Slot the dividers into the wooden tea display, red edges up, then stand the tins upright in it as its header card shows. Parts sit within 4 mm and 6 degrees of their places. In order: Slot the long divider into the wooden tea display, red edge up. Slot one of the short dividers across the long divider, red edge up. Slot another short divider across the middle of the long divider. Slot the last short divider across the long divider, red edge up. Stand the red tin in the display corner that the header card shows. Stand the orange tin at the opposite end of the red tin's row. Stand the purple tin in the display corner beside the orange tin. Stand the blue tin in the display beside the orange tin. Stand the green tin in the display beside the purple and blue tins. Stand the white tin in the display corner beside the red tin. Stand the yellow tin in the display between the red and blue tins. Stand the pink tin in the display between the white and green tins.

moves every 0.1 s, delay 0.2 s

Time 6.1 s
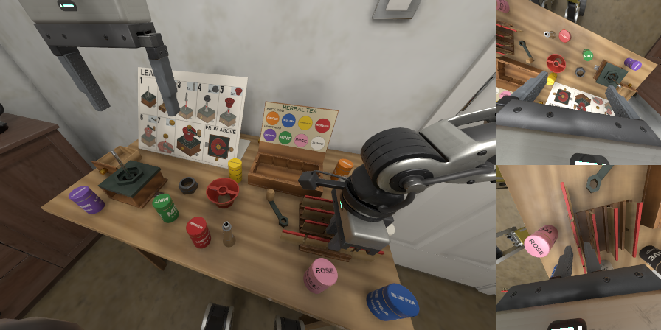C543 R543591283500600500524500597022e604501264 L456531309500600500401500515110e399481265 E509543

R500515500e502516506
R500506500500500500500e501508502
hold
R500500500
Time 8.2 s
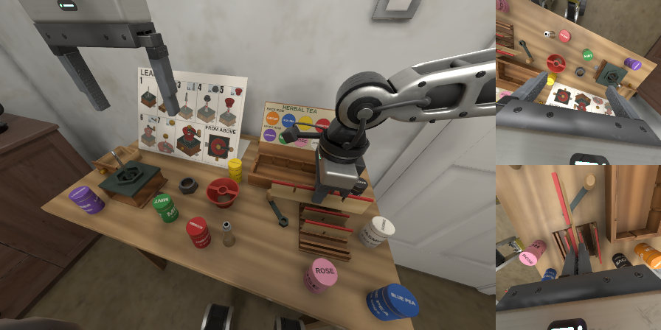C543 R537578304500600500527500596004e599502270 L456531309500600500401500515110e399481265 E509543

R492501547e476509520
R492506547501502500500e474513521
R491511545e473516521
R492516538501501500500e475517518
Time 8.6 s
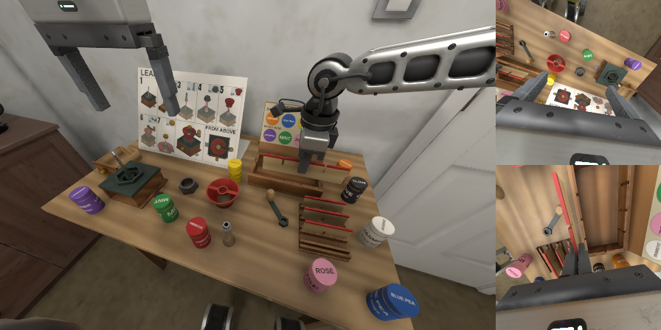C543 R533577324500600499529501596004e589504279 L456531309500600500401500515110e399480265 E509543

R493518529501501500500
R496517517
R499514507
R500509501
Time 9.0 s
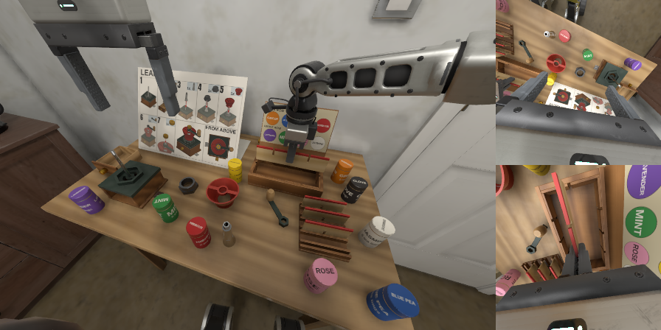C543 R530584339500600500531500595004e578512287 L456531309500600500401500515110e399481265 E509543

R500503500
hold
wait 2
R501502501
R501503501500500501500
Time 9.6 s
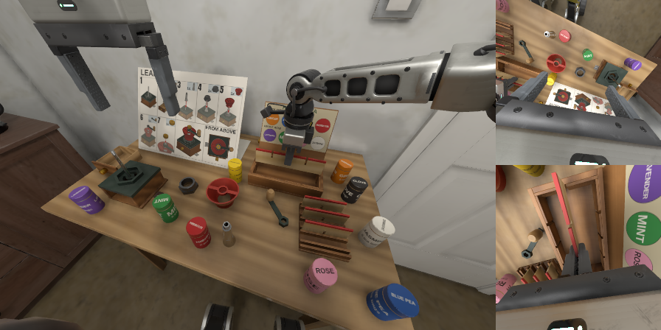C543 R530587340500600500531500595004e577514288 L456531309500600500401500515110e399481265 E509543

R500503500
R500503500
R500503500
R500503500
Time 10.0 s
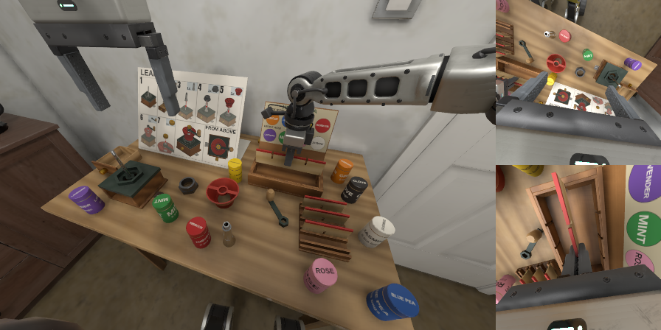C543 R530588340499600500531500595004e577515288 L456531309500600500401500515110e399481265 E509543

R500503500
R500504500
R500505500
R500505500
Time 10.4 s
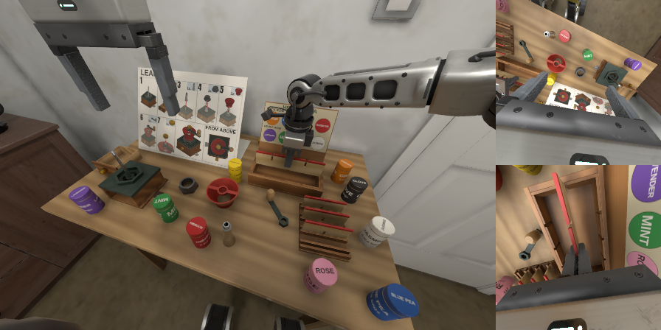C543 R530590340499600500531500595004e577515288 L456531309500600500401500515110e399481265 E509543

R500505500
R500506500
R500506500
R500506500
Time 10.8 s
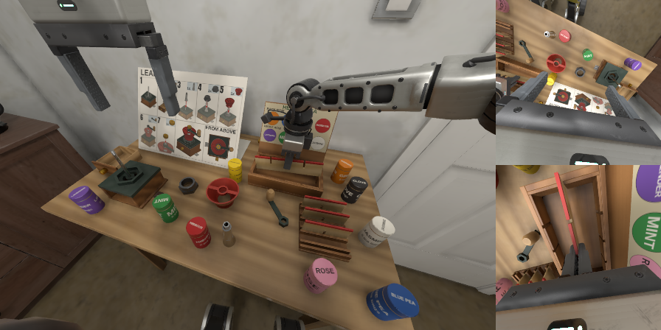C543 R530592340499600500531500595004e577517288 L456531309500600500401500515110e399481265 E509543

R500506500500500499500
R500508500
R500500501500500500500
R500500500
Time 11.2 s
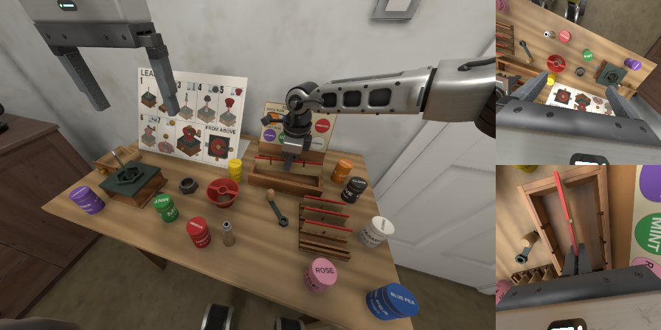C543 R530593340499600501531500595004e577518289 L456531309500600500401500515110e399481265 E509543

hold
hold
hold
hold
R500499499500500501500
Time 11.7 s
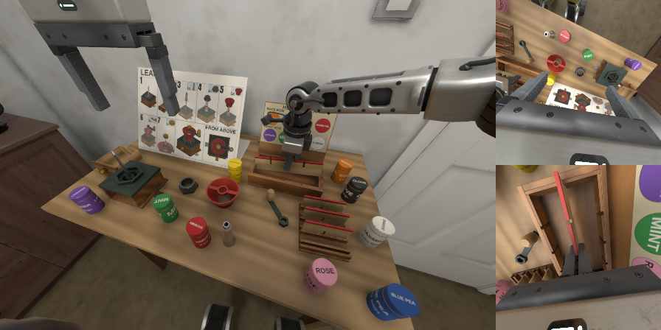C543 R530593340499600501531500595004e577517289 L456531309500600500401500515110e399481265 E509543

R500497499501500503500
R500495500502500504500
R500494500501500505500
R500495500501500504500
R500496500501500503500
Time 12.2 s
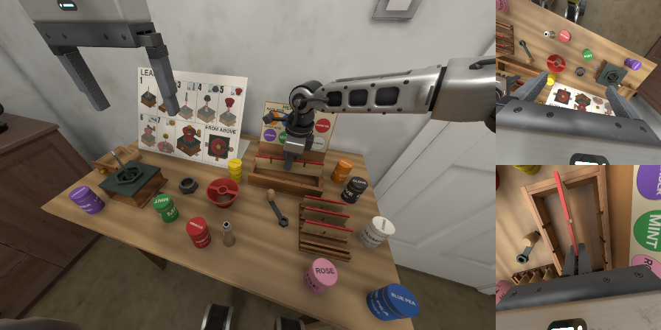C543 R530592340496600502531499595004e579517288 L456531309500600500401500515110e399481265 E509543

R499497500501500502500
hold
hold
hold
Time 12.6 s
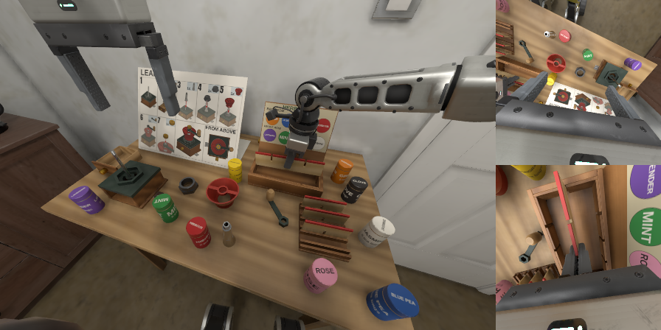C543 R530590340491600504531500595004e582517287 L456531309500600500401500515110e399481265 E509543

R500502500
R500504500
R500505500
R501504500
hold
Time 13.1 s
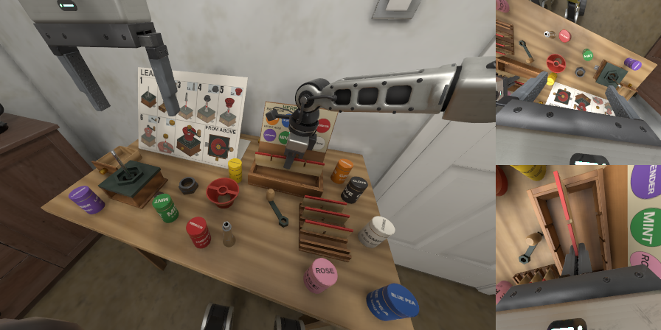C543 R530591340491599504531499595004e582517287 L456531309500600500401500515110e399481265 E509543

hold
hold
R500501500
R500503500500500501500
R500505500500500502500
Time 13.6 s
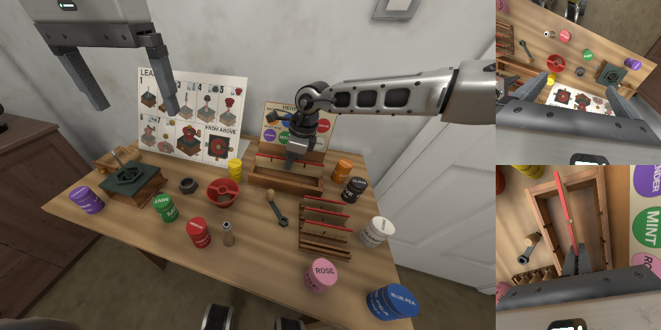C543 R530592340491599504531499595004e582518287 L456531309500600500401500515110e399481265 E509543

R500505500501500502500
R500505500501500502500
R500506499
R500506499
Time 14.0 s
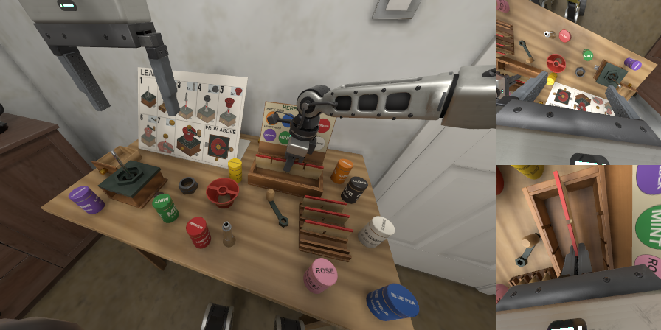C543 R530594340488599504531499595004e583519287 L456531309500600500401500515110e399481265 E509543

R500506500
R500506500
R500506500
R500505500
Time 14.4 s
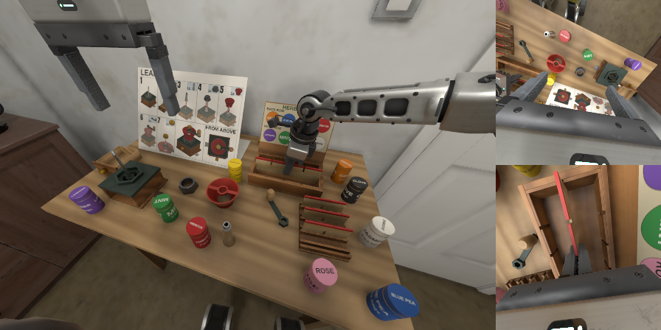C543 R530596340487599504531500595004e584520287 L456531309500600500401500515110e399481265 E509543

R500505500
R500506500
R500506500
hold
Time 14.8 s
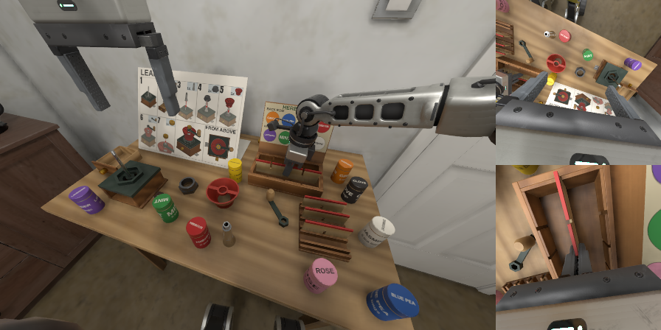C543 R530599340488599504531500595004e584522287 L456531309500600500401500515110e399481265 E509543

R500503500
hold
hold
R500500500
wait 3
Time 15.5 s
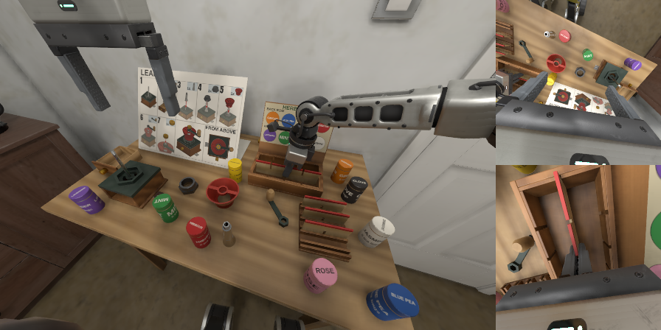C543 R530599340487599504531500595004e584522287 L456531309500600500401500515110e399481265 E509543

R500500500500500500518
hold
hold
hold
R500498500
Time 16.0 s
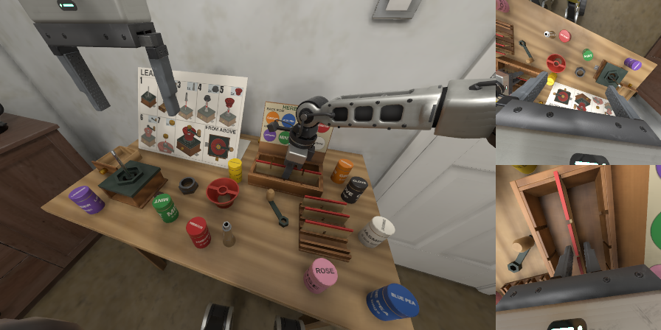C543 R530599340487599504531500595022e584522287 L456531309500600500401500515110e399481265 E509543

R500492500
R500483500
R501472498
R503464492
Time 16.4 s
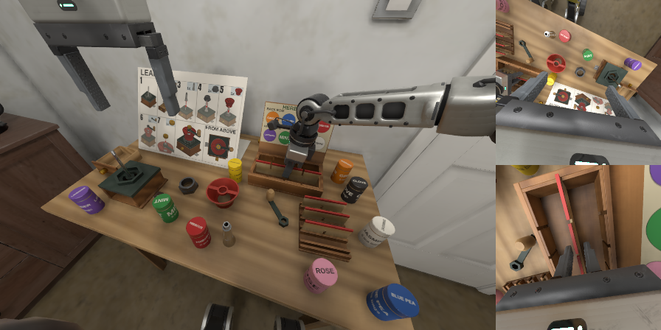C543 R530597340487599504531500595022e584521287 L456531309500600500401500515110e399481265 E509543

R509465477499499498500
R515471463499498497500
R518478455499498496500
R520484451498498496500e527480473
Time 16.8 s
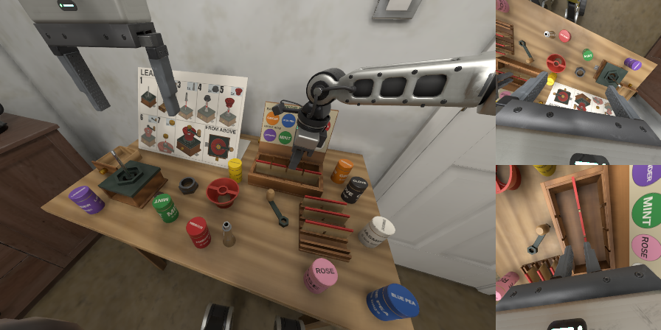C543 R533583333489599504530499595022e588514283 L456531309500600500401500515110e399481265 E509543

R520489449498498496500
R521494448498498496500
R521501448498497496500
R519508452498497496500
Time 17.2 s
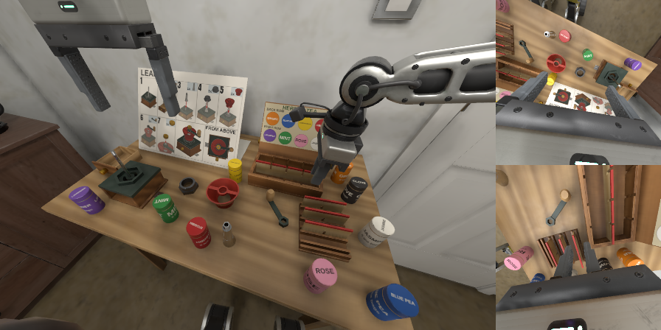C543 R541576312495600503527499596022e600505271 L456531309500600500401500515110e399481265 E509543

R516515461498498497500
R511520472e510505489
R506520485499500499500
R502516495
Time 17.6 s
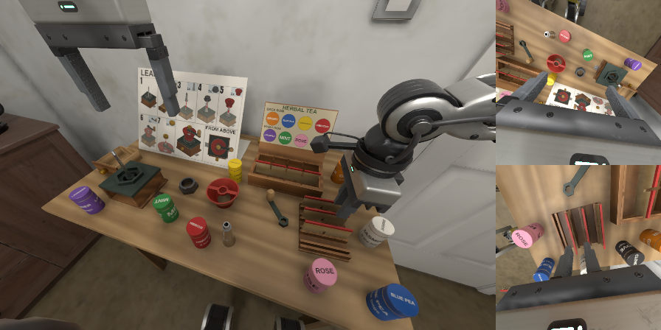C543 R549581293499600500524500597022e610506261 L456531309500600500401500515110e399481265 E509543

hold
hold
R499500500
hold
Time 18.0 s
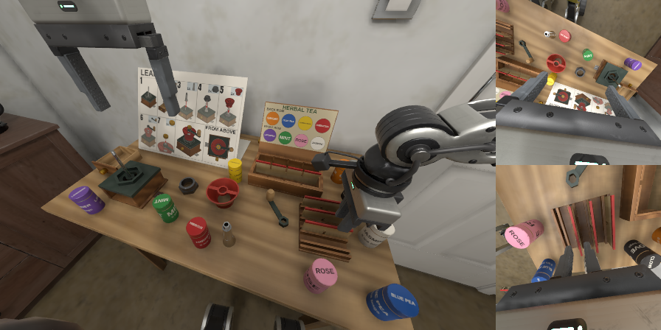C543 R550586290500600500524500597022e611508260 L456531309500600500401500515110e399481265 E509543

R500503501
R500510500
R500517500
R500524500
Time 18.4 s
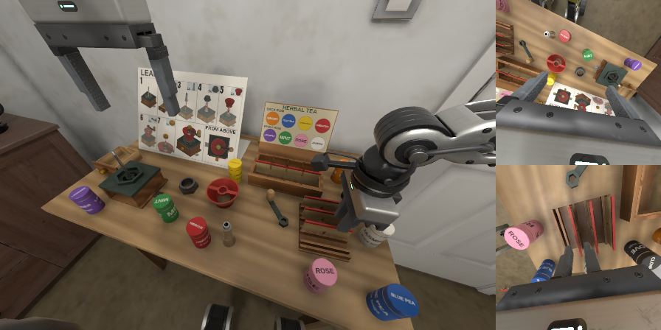C543 R549587291500600500524500597022e611508261 L456531309500600500401500515110e399481265 E509543

R500526500
R500520500
R500511500
R500505500
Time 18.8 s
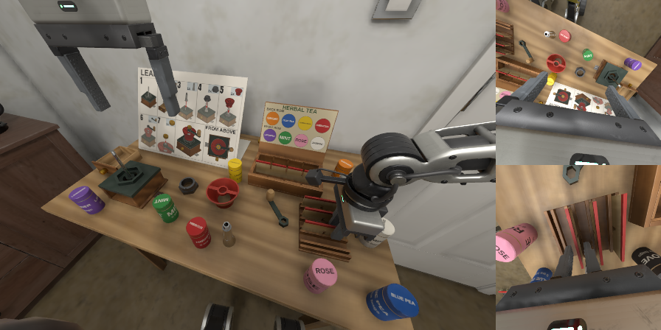C543 R549597290500600500524500597022e610512264 L456531309500600500401500515110e399481265 E509543

hold
hold
R500499500500500500478
hold
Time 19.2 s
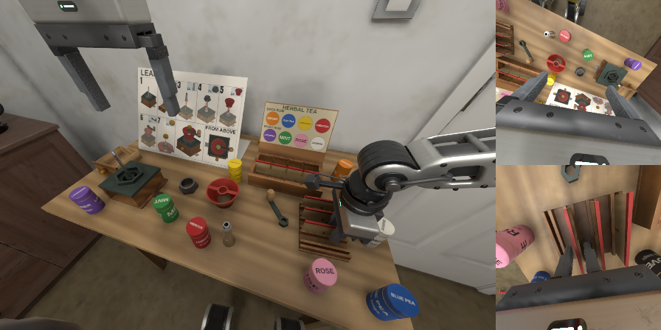C543 R549599290500600500524500597022e610514265 L456531309500600500401500515110e399481265 E509543

hold
hold
hold
R500495500
R500487500
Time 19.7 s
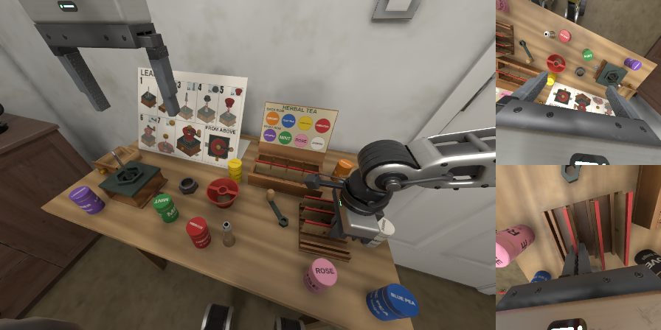C543 R549599290500600500524500597003e610514265 L456531309500600500401500515110e399481265 E509543

R500477503500497500500
R499468507500492500500e498484493
R498466516500483500500
R497470525500473500500
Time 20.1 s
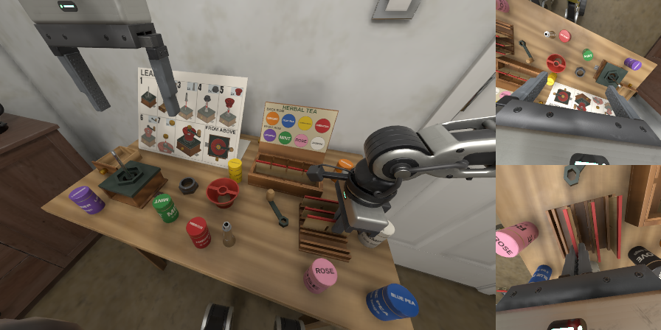C543 R549591291500600500521500598003e610511263 L456531309500600500401500515110e399481265 E509543

R496476532500467500500
R495480536500466500500
R495484537500466500500
R495488538500466500500e483500518
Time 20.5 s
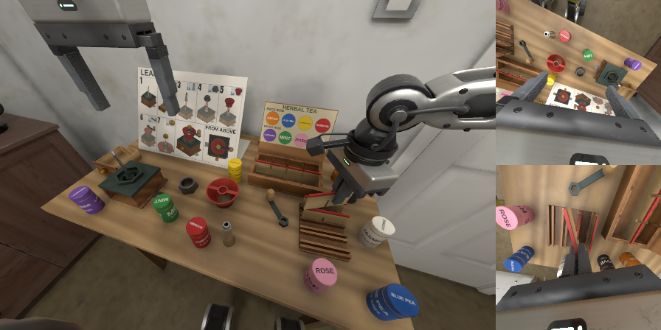C543 R548579303500600500480500598003e608507264 L456531309500600500401500515110e399481265 E509543

R495492539500466500500
R495495541501466500500
R495501541501466500500
R495507540501467500500
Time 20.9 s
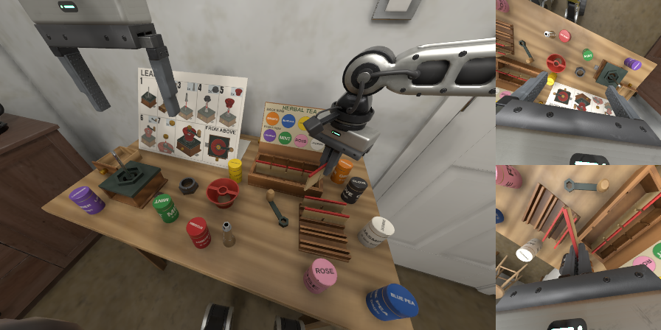C543 R546574320500600499435501576003e600508272 L456531309500600500401500515110e399481265 E509543

R495513536501471500500
R497518531501478500500
R498518521501487500500
R499516510501494500500
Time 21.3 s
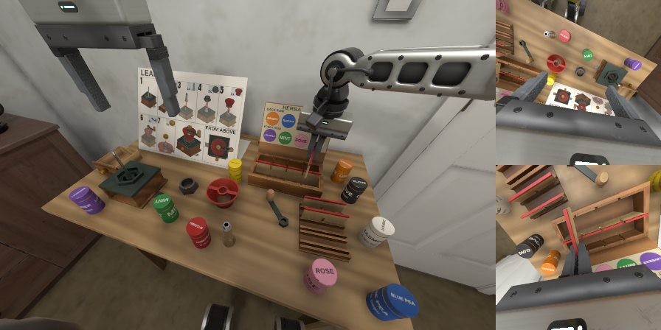C543 R544578336500600499408500539003e591514281 L456531309500600500401500515110e399481265 E509543

R500511502
hold
hold
R500500500
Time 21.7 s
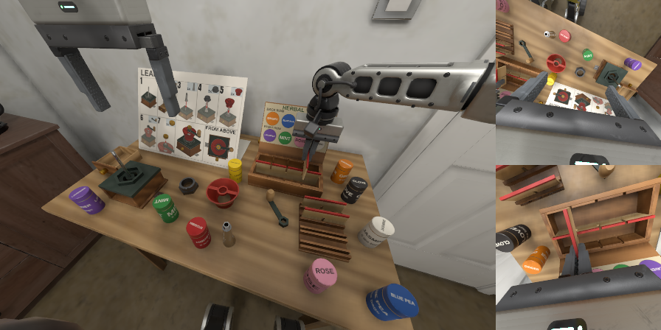C543 R543584340500600500405500531003e588518284 L456531309500600500401500515110e399481265 E509543

hold
R500501500
R500504500
R500506500
R500506500
R500506500
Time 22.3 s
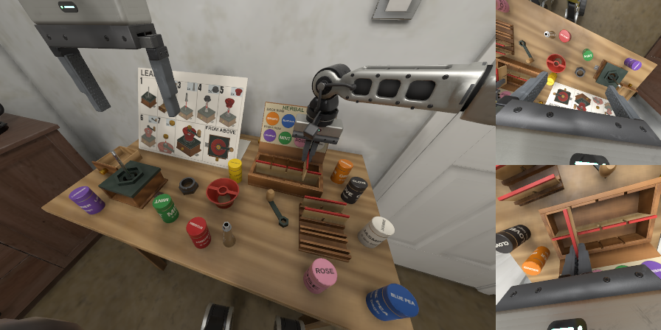C543 R543585340500600500405500531003e588519284 L456531309500600500401500515110e399481265 E509543

R500506500
R500505500
R500503500
R500503500
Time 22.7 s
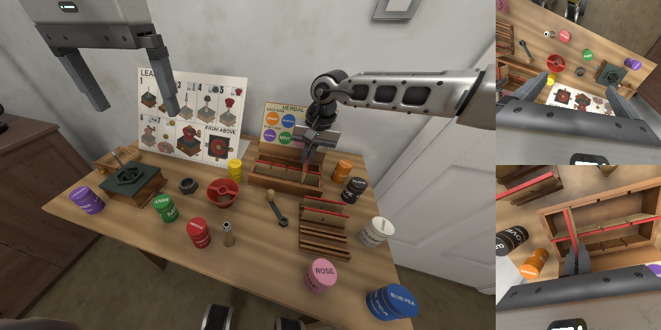C543 R543588340500600500405500531003e588520285 L456531309500600500401500515110e399481265 E509543

R500503500
R500503500e498499501
R500503500e498499501
R500503500e499498500
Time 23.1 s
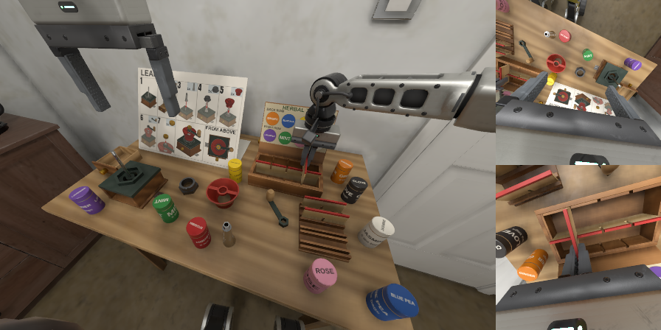C543 R543589340500600500405500531003e588521285 L456531309500600500401500515110e399481265 E509543

R500504500e499501501
R500505500
R500506500
R500505500
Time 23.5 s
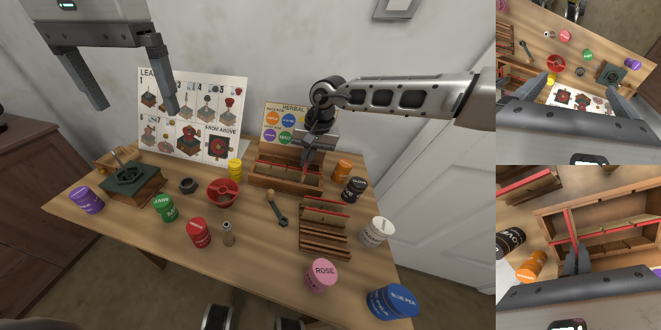C543 R543590340500600500405500531003e587520285 L456530309500600500401500515110e399481265 E509543

R500504500
R500504500
R500504500
R500505500
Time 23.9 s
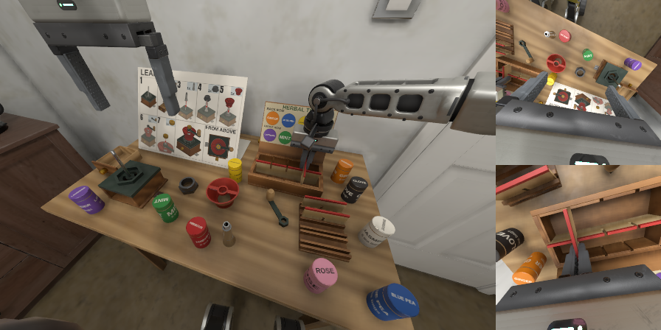C543 R544592340500600500405500531003e587522285 L456530309500600500401500515110e399481265 E509543

R500505500
R500505500
R500505500
R500506500
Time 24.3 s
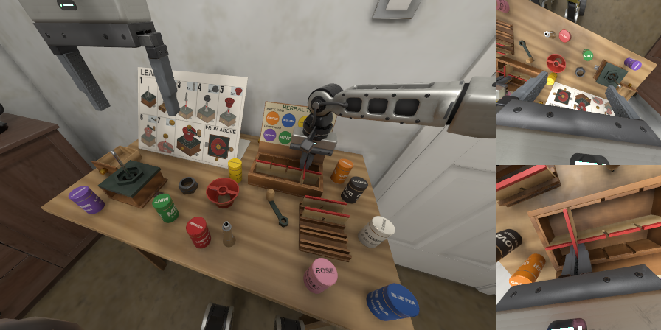C543 R543594340500600500405500531003e587523285 L456530309500600500401500515110e399481265 E509543

R500506500
R500506500
R500506500
R500505500
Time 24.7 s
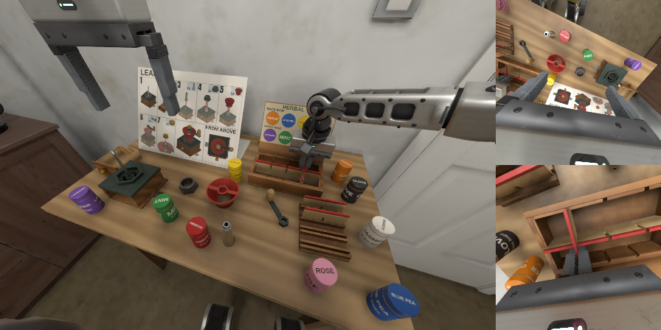C543 R543597340500600500405500531003e587524286 L456530309500600500401500515110e399481265 E509543

hold
hold
R500502500500500500519
hold
hold
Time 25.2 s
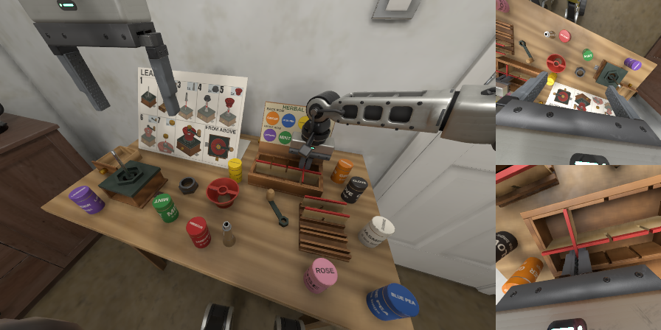C543 R543598341500600500405500531003e587525286 L456531309500600500401500515110e399481265 E509543

hold
hold
R500494500
R500486500
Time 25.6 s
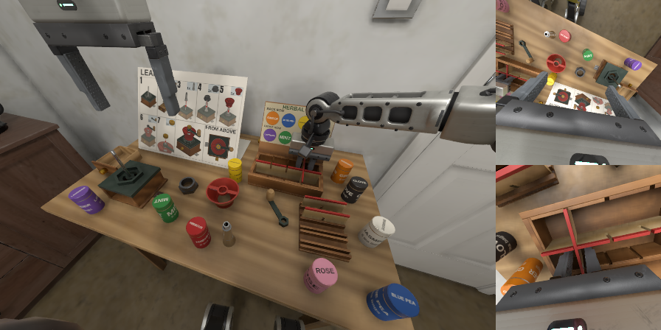C543 R543599340500600500405500531022e587525286 L456530309500600500401500515110e399481265 E509543

R500475498500501500500
R500466496500504500500
R502465489500514500500
R505470479500526500500
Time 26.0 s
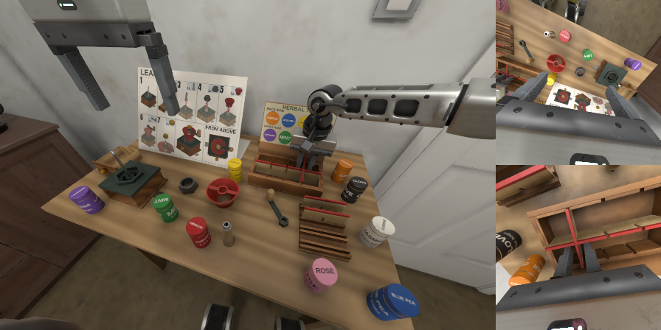C543 R543593340500600500405500532022e588522285 L456530309500600500401500515110e399481265 E509543

R506476473500532500500e517477483
R506481470499534500500
R507486468499535500500
R507490467499535500500
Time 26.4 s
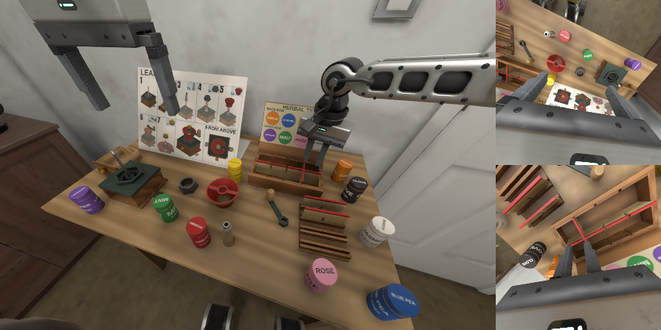C543 R545579332500600501421499561022e593513279 L456531309500600500401500515110e399481265 E509543

R507494466500535500500
R507498465500534500500
R507502466499534500500e515491480
R507507467499535500500
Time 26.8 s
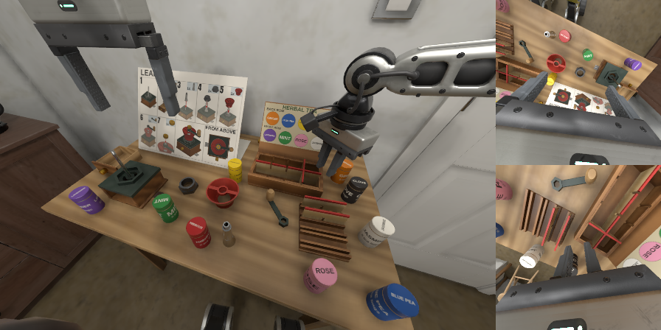C543 R548575318500600501462499593022e601507271 L456531309500600500401500515110e399481265 E509543

R506514471499531500500
R505520476500524500500
R503521485500515500500
R502518494
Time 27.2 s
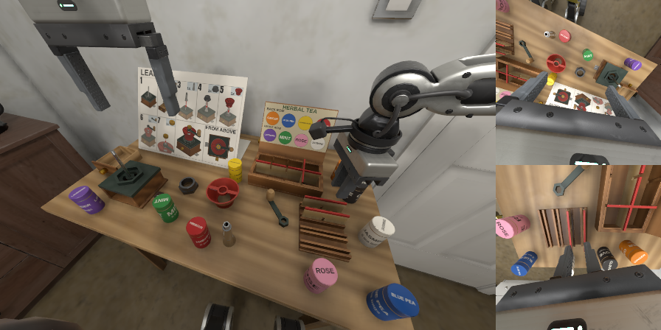C543 R551578304500600500511500599022e608505263 L456531309500600500401500515110e399481265 E509543

R500512499
R500505500
hold
hold
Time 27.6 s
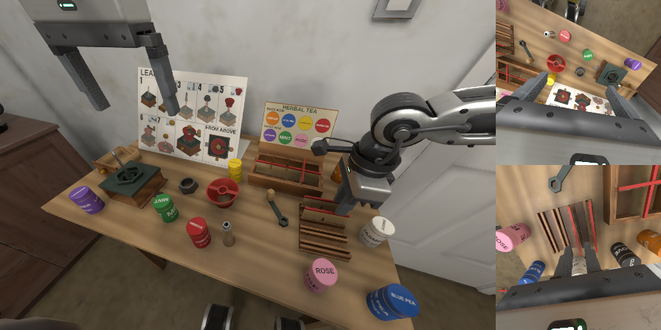C543 R552585299500600500524500597022e609508262 L456531309500600500401500515110e399481265 E509543

R500508500
R500517499
R500524499
R500526500e495507509
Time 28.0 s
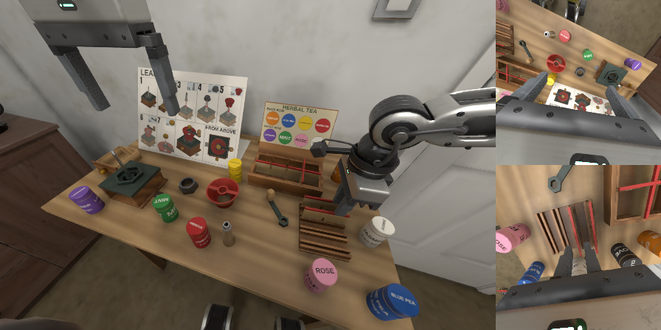C543 R552587299500600500524500597022e609509263 L456531309500600500401500515110e399481265 E509543

R500521500e496506507
R500513500
R500506500500500500500
hold
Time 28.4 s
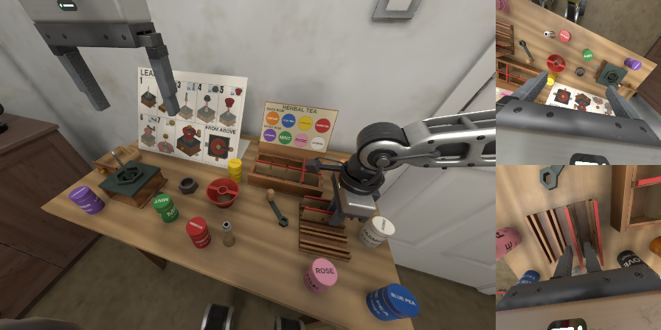C543 R552597299500600500524500597022e608512266 L456531309500600500401500515110e399481265 E509543

hold
R500500500500500500478
hold
hold
